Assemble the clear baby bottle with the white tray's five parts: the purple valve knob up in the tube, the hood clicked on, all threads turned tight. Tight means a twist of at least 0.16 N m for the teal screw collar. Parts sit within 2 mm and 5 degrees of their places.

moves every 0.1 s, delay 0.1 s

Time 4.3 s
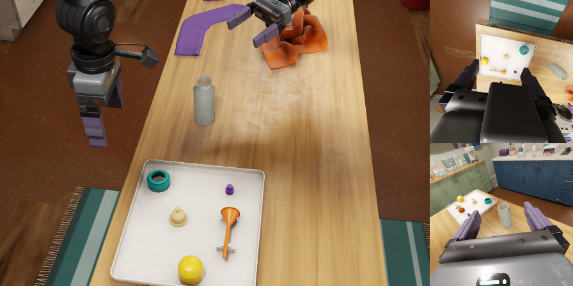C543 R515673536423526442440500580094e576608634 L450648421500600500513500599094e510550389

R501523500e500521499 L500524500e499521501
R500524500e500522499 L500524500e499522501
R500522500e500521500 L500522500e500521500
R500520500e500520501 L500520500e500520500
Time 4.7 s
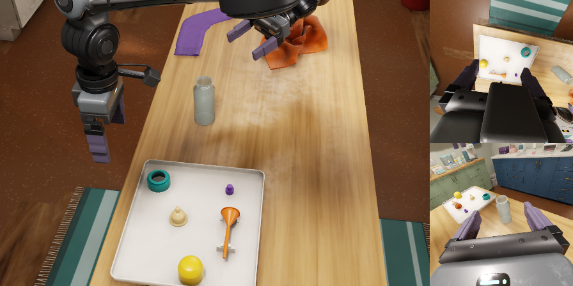C543 R515684536423526442440500580094e575617634 L450658421500600500513500599094e509559389

R500520500e500520501 L500520500e500520500
R500519500e500520501 L500519500e501520499
R500515500e500517503 L500515500e501518499
R500507500e500509503 L500507500e501511499
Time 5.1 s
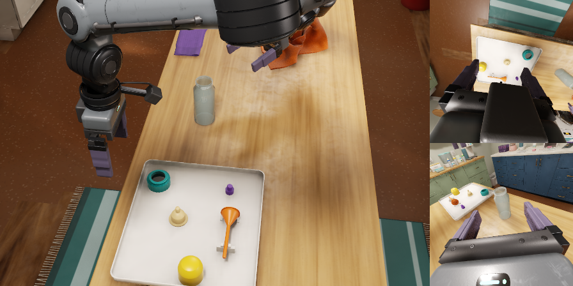C543 R515692536423526442440500580094e575627634 L450667421500600500513500599094e509568389

hold
hold
hold
hold
R500507499 L507504502500505500468
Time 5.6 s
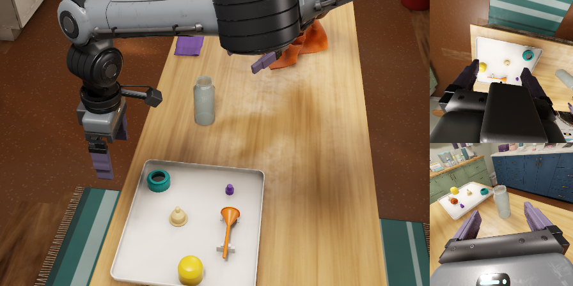C543 R515693536423526442440500580094e575629635 L450668421500600500513500599094e510571389

R500514498 L513509503500510500500
R501516498 L519513503500514500500
R500514499500499500500 L522514505500517500500
R500509500 L523515505500518500500
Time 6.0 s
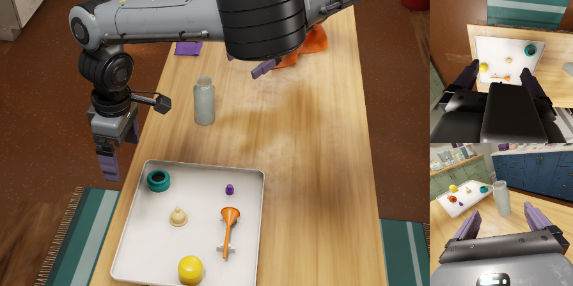C543 R515698535423526442440500580094e575632632 L455671422500600500527500596087e512572387

R500503500 L523515506500518500500
L524515505500518500500
L523515505500518500500e506502495
L523515505500518500500e507503493
